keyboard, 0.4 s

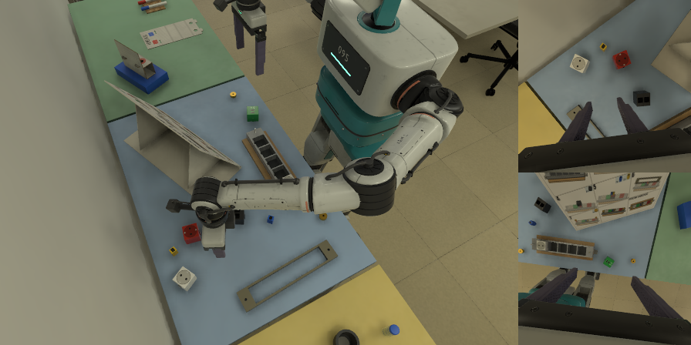R -25 640 822, 0 100 0, -45 1 89, 128. L -97 811 291, 0 100 0, -4 0 100, 59. Base. Camera 947, 1 85 53, 100 -1 0

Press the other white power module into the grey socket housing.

L> s1 B 35 -3 -7.9
